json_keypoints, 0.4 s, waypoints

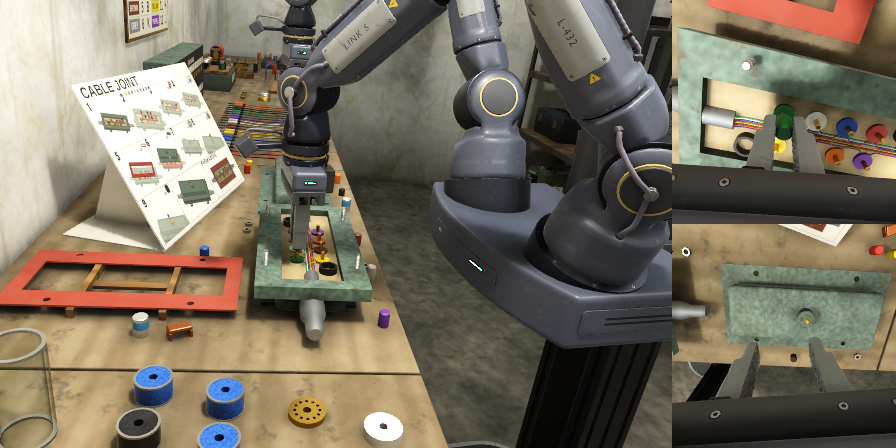R 390 -436 218, 0 0 -100, 0 -100 0, 46. L 446 -16 87, 0 0 -100, 0 -100 0, 15. Base. Camera 601 729 427, -25 -89 -38, -97 24 9
{"right": {"points": [389.4, -435.7, 337.9, 389.5, -402.4, 218.0, 389.6, -468.6, 217.9]}, "left": {"points": [445.7, -16.1, 207.3, 445.6, -33.1, 87.2, 445.7, 1.5, 87.3]}, "base": [0.0, 0.0, 0.000]}

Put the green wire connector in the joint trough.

{"right": {"points": [389.7, -435.6, 337.8, 389.7, -402.5, 217.9, 389.8, -468.6, 217.8]}, "left": {"points": [445.0, -15.5, 202.0, 443.4, -28.9, 82.0, 447.0, -2.3, 82.0]}, "base": [0.0, 0.1, 0.000]}
